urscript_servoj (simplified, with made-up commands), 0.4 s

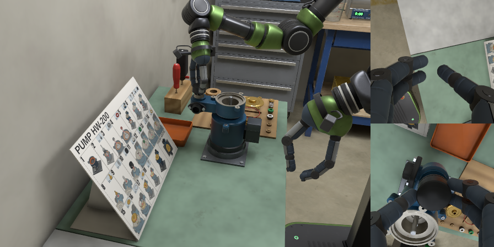R joints -12 33 79 43 -110 100, 616 -37 228, 0 0 -100, 29 -96 0, 37, tips 0 -27 145, 12 27 147, -12 27 147. L joints 50 -6 138 43 -92 115, 399 457 293, 34 25 -91, 87 -45 20, 13, tips 0 15 145, 12 -14 147, -12 -15 147. Torso joints 723. Base. Camera 590 1042 740, 5 -85 -52, -100 -7 2
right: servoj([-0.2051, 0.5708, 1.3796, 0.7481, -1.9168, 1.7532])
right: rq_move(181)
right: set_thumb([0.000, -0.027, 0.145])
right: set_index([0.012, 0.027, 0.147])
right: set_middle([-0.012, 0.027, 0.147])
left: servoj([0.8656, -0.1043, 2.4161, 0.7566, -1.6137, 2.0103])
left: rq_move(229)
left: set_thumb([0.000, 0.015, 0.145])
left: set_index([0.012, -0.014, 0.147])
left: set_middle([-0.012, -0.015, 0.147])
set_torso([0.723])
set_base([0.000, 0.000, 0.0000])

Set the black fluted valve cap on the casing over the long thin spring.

right: servoj([-0.2093, 0.5654, 1.3740, 0.7355, -1.9082, 1.7458])
right: rq_move(211)
right: set_thumb([0.000, -0.010, 0.140])
right: set_index([0.012, 0.014, 0.144])
right: set_middle([-0.012, 0.014, 0.144])
left: rq_move(230)
left: set_thumb([0.000, 0.015, 0.144])
left: set_middle([-0.012, -0.016, 0.147])
set_base([0.000, 0.000, 0.0003])
